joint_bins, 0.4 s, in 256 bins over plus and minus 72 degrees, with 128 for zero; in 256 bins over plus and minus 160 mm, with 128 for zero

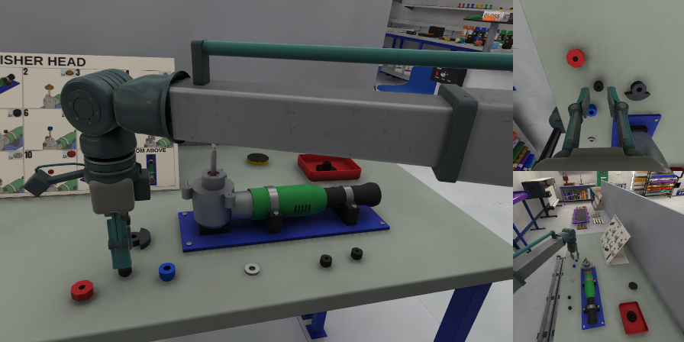R joints 28 87 261 261 0 -87 -29, 912 -466 48, 0 0 -100, 2 -100 0, 30. Torso joints 687. Base. Camera 846 -5 403, -25 -86 -44, -97 25 7

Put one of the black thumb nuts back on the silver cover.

128 126 128 128 128 130 128 80 128 128 128 128
